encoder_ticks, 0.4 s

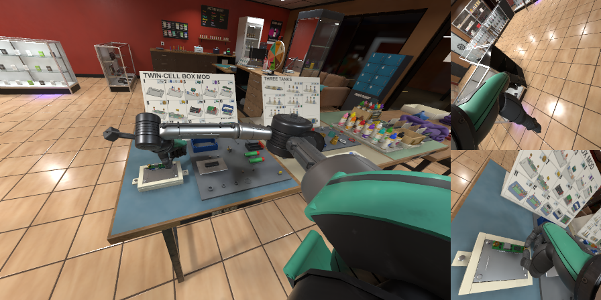R joints 89 46 -83 111 46 -104 100, 532 -194 36, 1 -5 -100, 74 -67 5, 0, tips 16 37 106, 19 56 108, 7 45 63, -10 42 56, -22 41 51. L joints 109 67 -60 106 69 -112 58, 478 360 297, 0 0 -100, -85 -53 0, 96, tips 15 12 123, 21 -106 124, 4 -106 125, -13 -107 122, -28 -104 102. Torso joints 230. Base. Head -40 30. Camera 132 -58 397, 58 -56 -59, -64 -76 9
3061,2566,1100,3307,2567,870,3189,0,16,37,106,19,56,108,7,45,63,-10,42,56,-22,41,51,3291,2815,1365,3253,2828,773,2703,96,15,12,123,21,-106,124,4,-106,125,-13,-107,122,-28,-104,102,230,0,0,2048,1589,2389

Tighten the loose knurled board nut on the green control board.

3059,2550,1100,3292,2573,837,3231,0,21,57,93,23,35,92,7,45,64,-10,42,57,-22,42,50,3290,2817,1365,3256,2829,773,2705,96,15,12,123,21,-106,124,4,-106,125,-13,-107,122,-28,-104,102,231,0,0,2048,1590,2389
